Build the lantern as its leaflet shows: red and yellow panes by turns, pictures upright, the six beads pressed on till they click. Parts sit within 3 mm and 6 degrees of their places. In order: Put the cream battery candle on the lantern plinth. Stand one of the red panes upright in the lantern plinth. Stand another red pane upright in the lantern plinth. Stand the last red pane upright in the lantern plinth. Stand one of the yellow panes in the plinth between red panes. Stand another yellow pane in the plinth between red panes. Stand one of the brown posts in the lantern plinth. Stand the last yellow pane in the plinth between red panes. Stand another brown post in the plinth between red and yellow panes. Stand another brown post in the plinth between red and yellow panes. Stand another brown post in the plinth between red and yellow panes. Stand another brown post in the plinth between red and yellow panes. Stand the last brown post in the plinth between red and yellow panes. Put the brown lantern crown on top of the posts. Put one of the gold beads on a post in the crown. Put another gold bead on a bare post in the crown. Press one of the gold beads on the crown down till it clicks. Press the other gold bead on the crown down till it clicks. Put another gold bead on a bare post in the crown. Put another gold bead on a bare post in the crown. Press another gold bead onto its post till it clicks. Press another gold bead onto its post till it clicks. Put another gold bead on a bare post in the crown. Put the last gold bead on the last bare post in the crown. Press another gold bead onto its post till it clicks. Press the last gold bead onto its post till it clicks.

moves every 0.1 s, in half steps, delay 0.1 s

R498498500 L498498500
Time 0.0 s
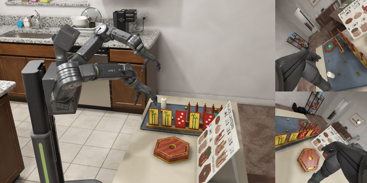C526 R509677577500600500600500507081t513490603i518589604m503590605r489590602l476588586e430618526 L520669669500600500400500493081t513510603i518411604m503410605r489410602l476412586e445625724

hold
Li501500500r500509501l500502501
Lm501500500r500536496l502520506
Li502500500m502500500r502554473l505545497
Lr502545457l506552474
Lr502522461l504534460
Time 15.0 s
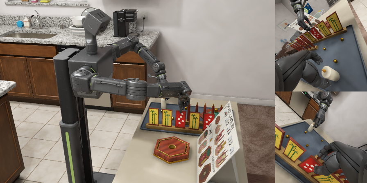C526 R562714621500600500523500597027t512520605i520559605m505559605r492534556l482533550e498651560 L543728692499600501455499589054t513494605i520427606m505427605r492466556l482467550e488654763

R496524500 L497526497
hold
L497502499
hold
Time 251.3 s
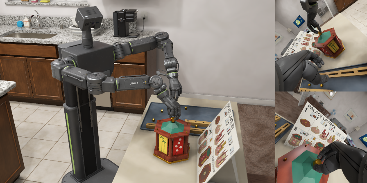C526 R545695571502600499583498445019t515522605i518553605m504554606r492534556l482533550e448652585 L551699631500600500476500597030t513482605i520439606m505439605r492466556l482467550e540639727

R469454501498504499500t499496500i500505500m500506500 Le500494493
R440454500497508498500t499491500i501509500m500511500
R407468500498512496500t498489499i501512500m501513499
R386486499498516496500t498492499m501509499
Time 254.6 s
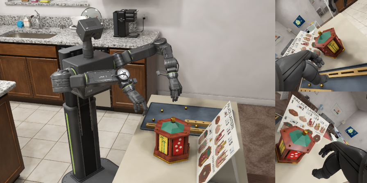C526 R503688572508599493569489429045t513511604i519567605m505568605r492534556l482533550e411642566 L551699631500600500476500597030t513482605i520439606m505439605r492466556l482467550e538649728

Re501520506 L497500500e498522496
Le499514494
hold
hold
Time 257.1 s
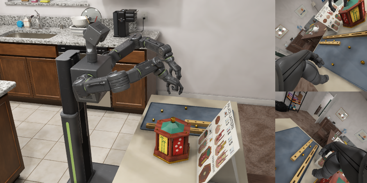C526 R552688628510599498597489477045t513511604i519567605m505568605r492534556l482533550e477646574 L561699703500600500427500569030t513482605i520439606m505439605r492466556l482467550e497653778

hold
hold
R511518500t500503500i501498500m500498500e507500508 L507516491t500499500i500502500
R525538499t500506500i501495500m500495500e515500518 L516536481m500501500
R549568499m500495500e529516526 L532566467
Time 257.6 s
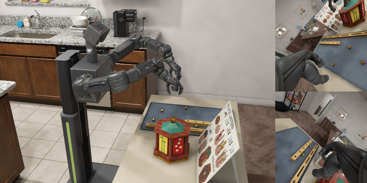C526 R552688628510599498597489477044t513511604i520567605m505567605r492534556l482533550e477646574 L561699703500600500427500569030t513482605i520439606m505439605r492466556l482467550e498653778

R568592498t500505500i500495500m500495500e544540533 L546588457t500499500
R579608501t500504500i500496500m500496500e553562538 L554606450
R583616499i499498500m500498500e556580541 L555612448
R582616502t501516496i499492498m500492497r500500498l500500498 L555612446
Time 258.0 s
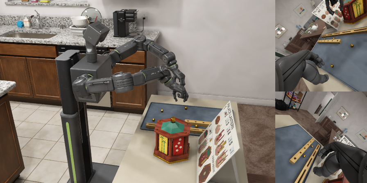C526 R563702628510600498597490477032t513517604i520561605m505561605r492534556l482533550e483651579 L568713697499600501427499569028t513481605i520441606m505440605r492466556l482467550e505656770

R581616500t500502500i500498500m500498500r499500500l500500499 L551606449
R581614500t501514497i499492499m500492498r500500499l500500499 L542588457
R577610501499502498500t499493502i500503501m500503502r500500501l500500501 L531566467
R565592502m500503501 L516536481
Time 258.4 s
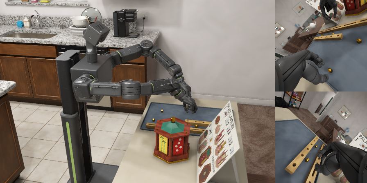C526 R580725628509600498597491477015t513528603i519555605m505555604r492534555l482533549e493669591 L578733687499600501428499569028t513481605i520441606m505440605r492466556l482467550e516665756

R546568502
R525538499 L499502498
hold
hold
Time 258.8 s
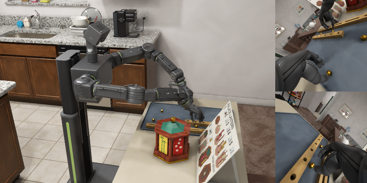C526 R588736628509600498597490477027t512520605i519559605m505559605r492534555l482533550e496676598 L580736686500600500427500569028t513481605i520441606m505440605r492466556l482467550e517666755

hold
hold
L497498499
R496502500e502500506 L497500499
R496516500e503508509 L497514499
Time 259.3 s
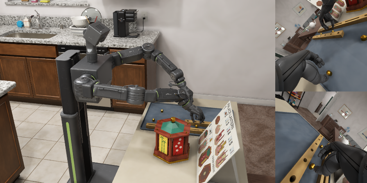C526 R588736628510599498597490477027t512519605i519559605m505559605r492534555l482533550e496676598 L580736686500600500427500569028t513481605i520441606m505440605r492466556l482467550e517666755

R494532500e502514510 L498530501
R494542500 L498542501
R496542500 L498542501
R496528500 L497530499
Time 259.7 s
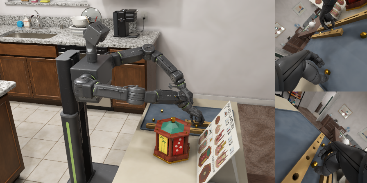C526 R587742628510599498597490477027t512519605i519559605m505559605r492534555l482533550e496679599 L580741686500600500427500569028t513481605i520441606m505440605r492466556l482467550e518669754

R496514500
hold
hold
R497498499
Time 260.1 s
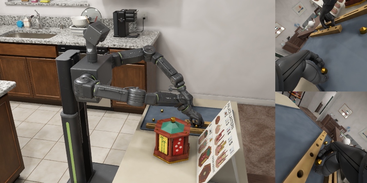C526 R587745628510599498597490477027t512519605i519559605m505559605r492534555l482533550e496680599 L580744686500600500427500569028t513481605i520441606m505440605r492466556l482467550e518670753

hold
Rt500507500i500495500m500494500 Lt500494500i500507500m500506500
Ri500489500m500489500 Lt500489500m500511500
Li500507500m500511500
Rt500505500i500494500 Lt500495500i500507500m500506500
Ri500497500 Lt500498499i500503499m500501499
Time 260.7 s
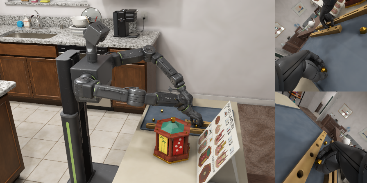C526 R587745628510599498597490477013t512525605i520551606m505551606r492534555l482533550e496680599 L580744686500600500427500569012t513473605i520447606m505449606r492466556l482467550e518670753

Rt501505498i500498499m500498499 Lt500494497i500504498m500503497r500500498l500500499
Rt501508497i499496498m500496498r500500497l500500498 Li500501498m500502498l500500498
Rl501500498 Lt501493498i500503499m500503499r500500497
R497490499t500509498i499495499m500495498 L497488499l501500498
